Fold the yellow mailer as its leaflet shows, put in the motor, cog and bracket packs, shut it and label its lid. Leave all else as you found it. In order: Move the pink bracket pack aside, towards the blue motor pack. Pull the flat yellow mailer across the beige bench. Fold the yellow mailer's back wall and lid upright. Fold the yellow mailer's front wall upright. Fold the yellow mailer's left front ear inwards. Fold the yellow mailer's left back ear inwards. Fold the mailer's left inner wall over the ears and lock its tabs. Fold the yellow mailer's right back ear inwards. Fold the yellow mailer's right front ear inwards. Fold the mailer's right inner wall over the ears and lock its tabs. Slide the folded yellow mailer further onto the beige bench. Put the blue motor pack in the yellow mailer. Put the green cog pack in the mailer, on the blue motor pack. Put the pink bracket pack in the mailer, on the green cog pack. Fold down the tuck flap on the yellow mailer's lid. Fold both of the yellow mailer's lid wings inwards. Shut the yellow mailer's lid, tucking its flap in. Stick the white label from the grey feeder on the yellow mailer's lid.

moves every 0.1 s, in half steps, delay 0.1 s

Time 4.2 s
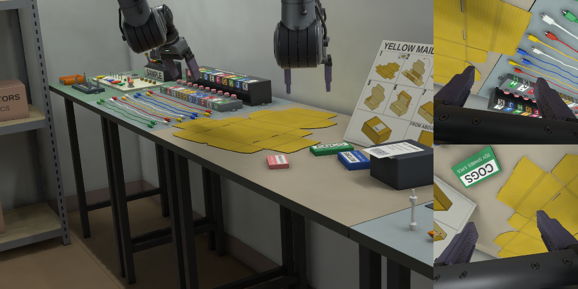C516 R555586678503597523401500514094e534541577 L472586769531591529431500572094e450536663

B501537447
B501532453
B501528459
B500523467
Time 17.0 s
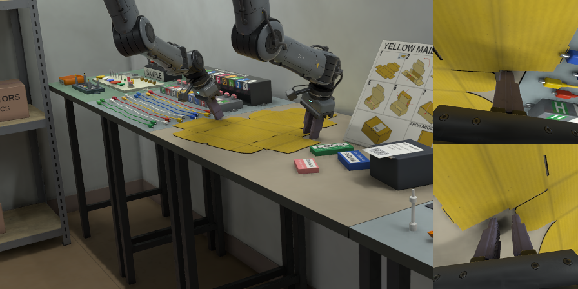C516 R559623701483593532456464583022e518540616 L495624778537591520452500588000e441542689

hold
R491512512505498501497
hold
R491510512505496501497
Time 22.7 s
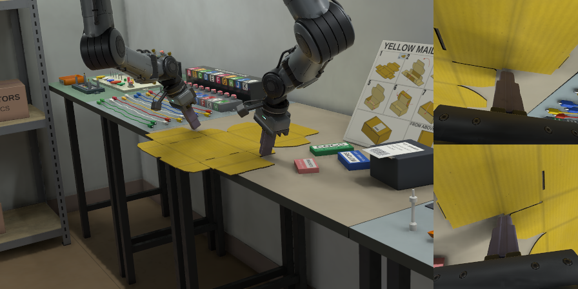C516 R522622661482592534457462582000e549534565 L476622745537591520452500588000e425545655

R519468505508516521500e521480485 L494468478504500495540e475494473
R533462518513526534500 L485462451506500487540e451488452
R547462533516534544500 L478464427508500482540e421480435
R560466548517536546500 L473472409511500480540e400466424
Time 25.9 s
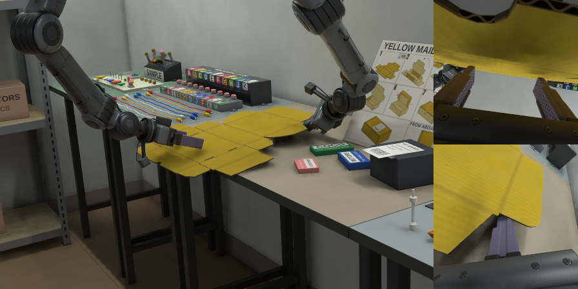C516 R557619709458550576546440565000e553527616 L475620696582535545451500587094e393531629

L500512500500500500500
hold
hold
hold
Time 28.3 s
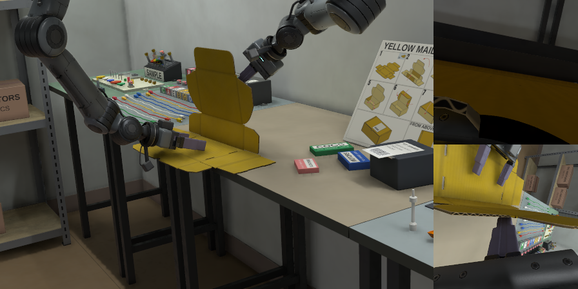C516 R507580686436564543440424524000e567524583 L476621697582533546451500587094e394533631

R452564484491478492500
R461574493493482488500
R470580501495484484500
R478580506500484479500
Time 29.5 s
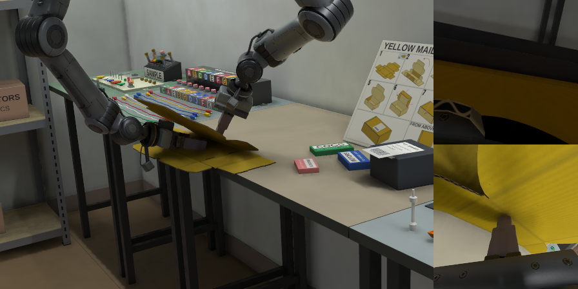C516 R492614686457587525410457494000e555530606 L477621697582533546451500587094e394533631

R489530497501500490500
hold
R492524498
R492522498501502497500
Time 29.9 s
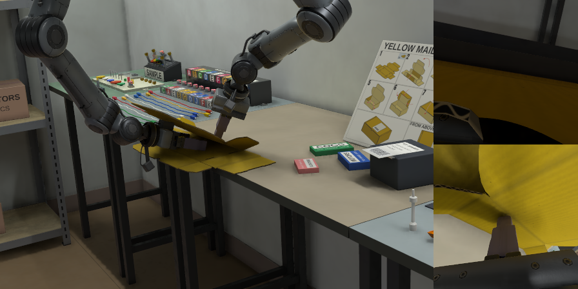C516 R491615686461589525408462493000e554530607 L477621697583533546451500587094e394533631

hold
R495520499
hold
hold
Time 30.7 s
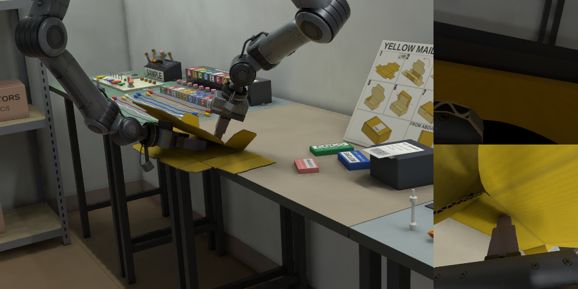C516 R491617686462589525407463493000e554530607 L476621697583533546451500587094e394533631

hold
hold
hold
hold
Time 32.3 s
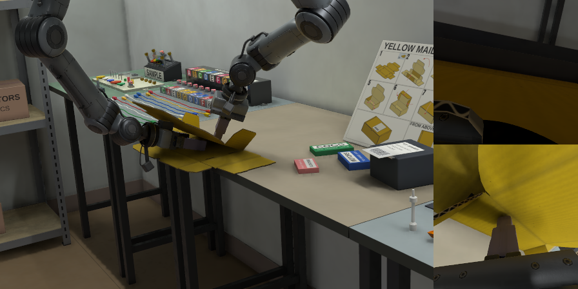C516 R491617686462589525407463493000e554531607 L476621697583533546451500587094e394533631

hold
R497510499
R501504502500502504500
R506494503498500513500
R518482508495498524500
R531472510492498535500
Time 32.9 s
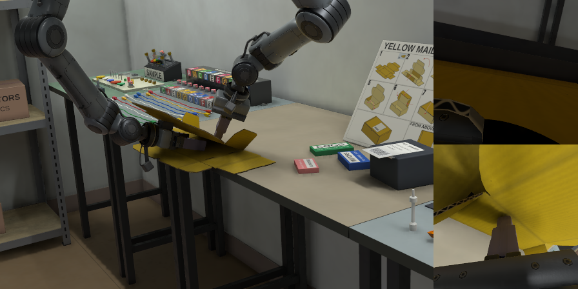C516 R492616686458588524409459493000e554530607 L476621697583533546451500587094e394533631

R542468513489496541500
R547470517487494542500
R549478520489494537500
R552488521492494530500
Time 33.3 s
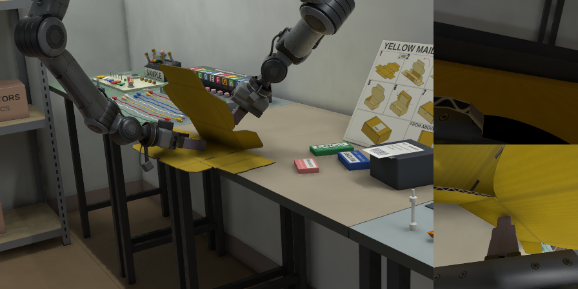C516 R500610689434574516425434495000e557526612 L476621697582533546451500587094e394533631

R551500519496496521500
R546506519498500513500
R534508515498500508500
R524506509
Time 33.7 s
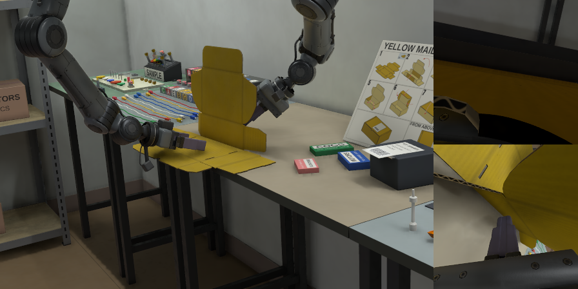C516 R511609694422561512438422496000e553520628 L476621697582533546451500587094e394533631

R512504505500502500500
hold
R501502497500500500500
hold
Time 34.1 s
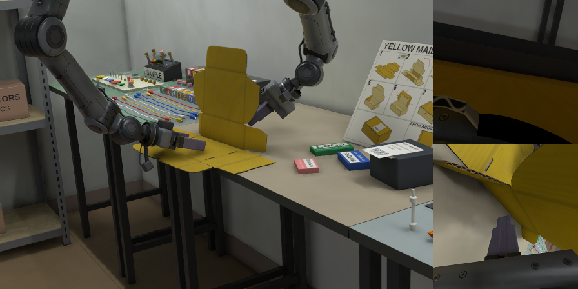C516 R514609695421560512439421496000e550517634 L476621697582533546451500587094e394533631

hold
R510498490501500495500 L496504498
R524494477504500486500 L495500496499500503460
R542486461506502478500 L492494491499500503460
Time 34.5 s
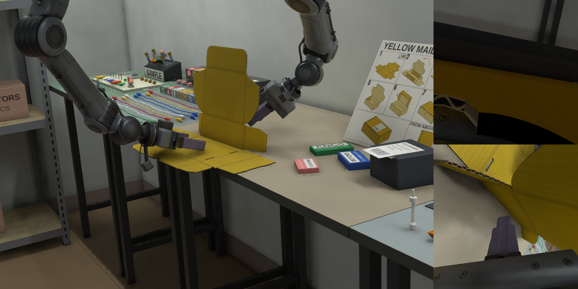C516 R515609695422561512438422495000e552518632 L476621697582534546451500587094e393533631

R553480455509504472500 L487490486498500501460
R553476444510504466500e556506373 L473492474498498501460
R550470431511502463500e548498368 L457494462501496502460
R545468418512502461500 L446500451499496503460
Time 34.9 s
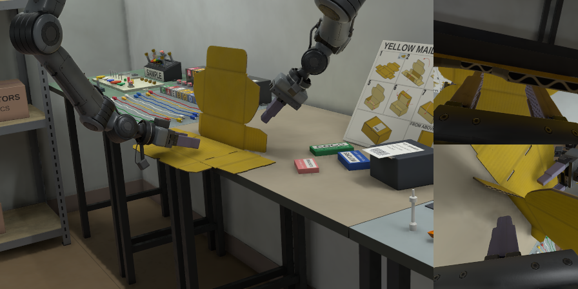C516 R524606686434574517425434493000e566521606 L474620694582535546451500587067e391530628

R535468413513502458500 L443500445498496501460
R510468413511498463500 L439500443500496500469
R482474418506494471500 L436502442
R454484429500488477500 L437504444499496503500
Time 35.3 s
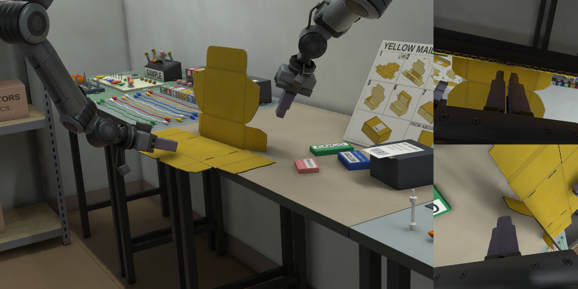C516 R533598665463589525407464489000e574516578 L460619681580536548448500586002e386523622

R427494450494482482500 L441506446
R411504475491478484500 L454512453500498500500
R405510504491476484500e477534587 L469522463500498500500
R409516530489474485500e466536621 L488534472
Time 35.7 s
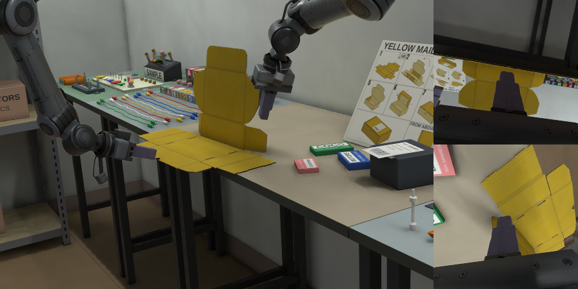C516 R519596654475595519405479478000e572518576 L447621669578537550447500585000e382518619

R415520549489476485500e450534640 L511542482
R422522564489476485500e448512657 L525542495
R429524573489476485500e448482669 L534538503
R441524578489478485500e442462663 L539530512
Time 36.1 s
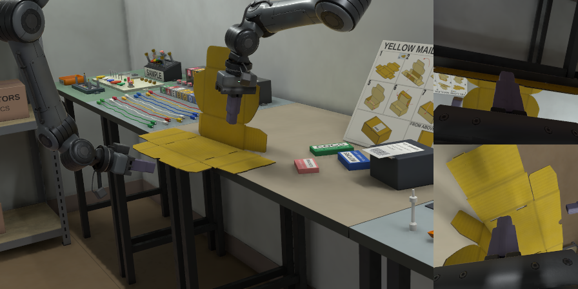C516 R499601663483598508409487462000e563524606 L448629665578537550446500584000e385523623

R449524576490480487500e428462639 L540520516
R458520564491484489500e427478598 L529512513
R470514543495488491500e440490560 L517506509
R484510523497492495500 L508502502
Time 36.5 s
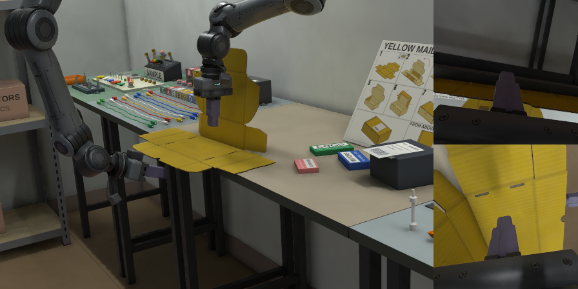C516 R488606680493600498414493449000e548517636 L456634668578537550446500584000e390529627

R494504510 L504500500
hold
hold
hold
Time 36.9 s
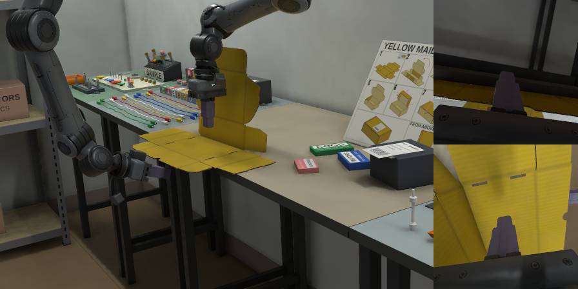C516 R486607683495600496416494446000e543516640 L457634668578537550446500584000e391529627

R499512498
R502526499
R502544499
R500556500
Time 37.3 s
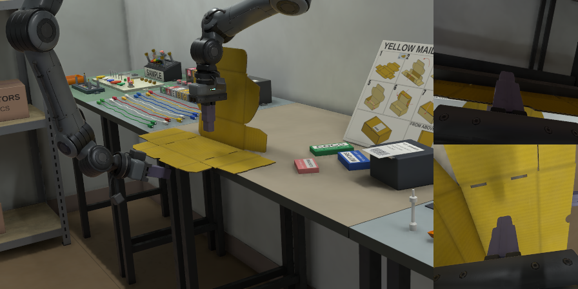C516 R486611683495600497416494446000e542517640 L457634668578537550446500584000e391529627

R500556500
R501548502 L500498500
R500536500 L504488502
R500524500 L504476502
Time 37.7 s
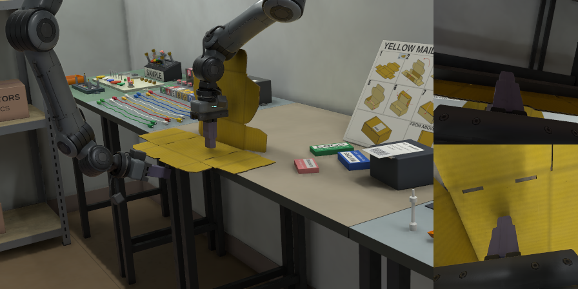C516 R486622683495600496416494446000e538521638 L457634668578537550446500584000e391529626

R500512500 L503464501502500499500
R500510500 L503454501502500496500
L505448504501500495500
L508446507503500494500
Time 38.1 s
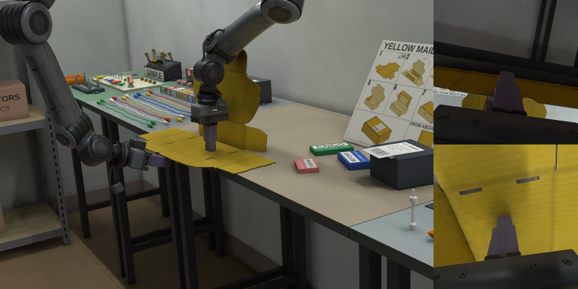C516 R486624683495600497416494446000e536522638 L458625669579536550446500584000e388524621

L515450510507500492500
L526454517507500489500e506492487
L536462523507500489500
L541472527506500490500
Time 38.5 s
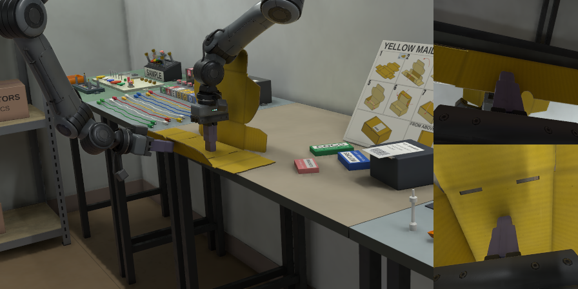C516 R486624683495600497416494446000e536522638 L462615671581530551446500584000e387520617

L546482531507500492500e509518516
L549492532507500492500e508524525
L541502527505500493500e511526526
L530506520
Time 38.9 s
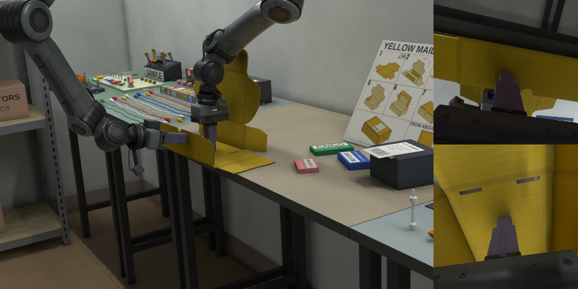C516 R486624683495600497416494446000e536522638 L470612676582523552446500584000e389523620

L508502507
L490496494498500501500
L468498481498500504500
L454504473495500507500
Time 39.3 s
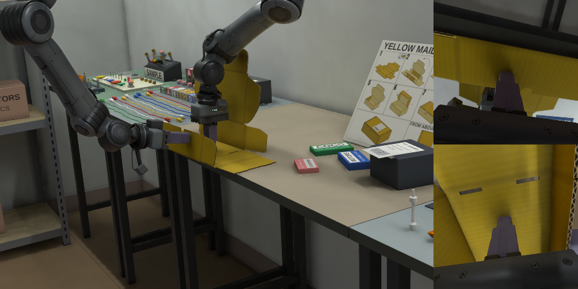C516 R486624683495600497416494446000e536522638 L471612677582523552446500584000e390524621

R500508496 L446514471491500512500
R500502496501500502540 L442522476487502517500
R500482496500500500540 L440520493477504525500
R498458497498500501540 L438514508468506532500
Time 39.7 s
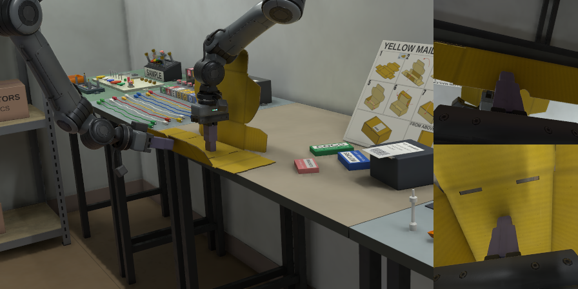C516 R486624683495600497416494446000e537522638 L459616672579536549447502585000e385518617

R497438502500500500540 L435506531460508539500
R495428499500500500540e522478510 L436502549455510542500
R480436489500500500540e513482511 L439504563453510543500
R467452480500500500540e501486513 L444508574453510543500
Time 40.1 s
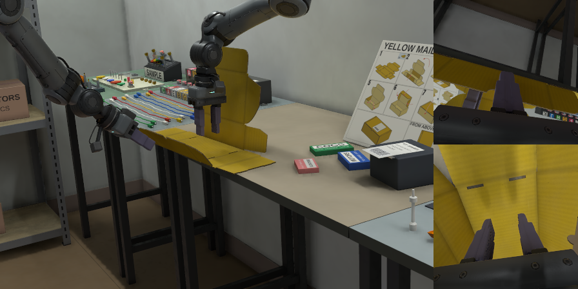C516 R485610682495600497416494446046e542519639 L445617679566570527450514586000e376511616

R452470470498500501540e488496512 L450512585453510543500
R448486466 L454514592457510541500
R449504467 L462512589464508537500e492566657
R456520472 L468512576470506531500e512554644
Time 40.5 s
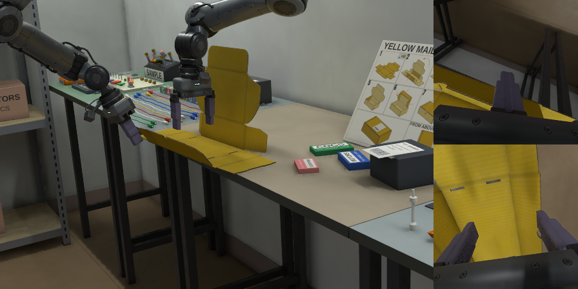C516 R476604676495600497416494446094e540518640 L435619696544590499450525583000e366521641

R473540481 L481510551479504519500
R485554490 L491506528487502510500
R493562492 L497504506
R498558497 L500502500
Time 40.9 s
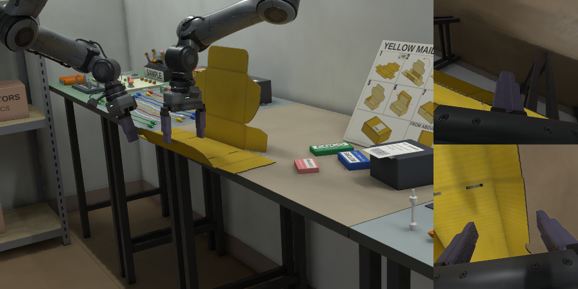C516 R469612672495600497416494446094e534522639 L430620708529594483448530580000e369529664

R502546499
R503532501500500500497
R505520504
R507512505
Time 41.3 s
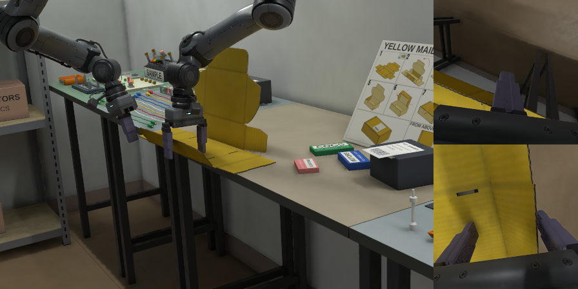C516 R469623672495600496416494446094e531525637 L430620708528594482448530580000e369529665

R511508507
R515508510
R517508509501500502497 L501500502
R517508509
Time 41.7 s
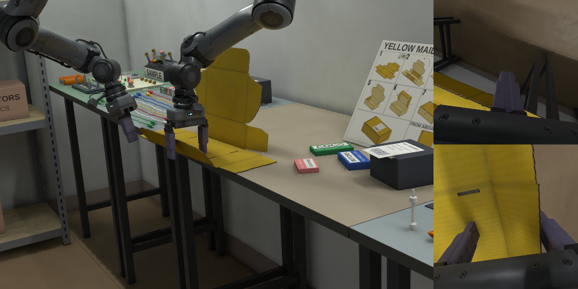C516 R471624673495600497416495446086e531524638 L430620708528594482448530580000e369529665

R517508509498500501497
R518508508
R516508507498500501497
hold
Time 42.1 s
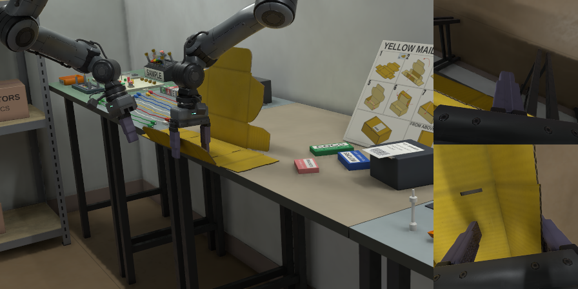C516 R473624675496600497416495446083e532524638 L430620708528594482448530580000e369529665

R507508500499500503497
hold
R503508498498500501497
hold
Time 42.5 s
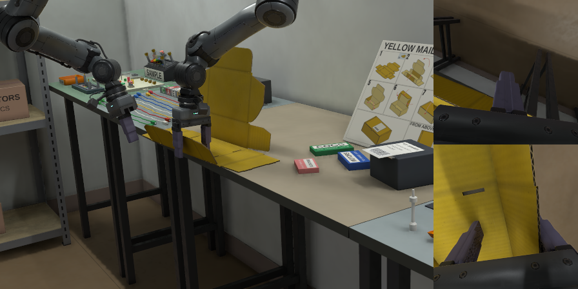C516 R474624676496600498416495446073e533524638 L430620709528594482448530580000e369529665

R502506496498500504497
hold
R500506496498500501497
hold
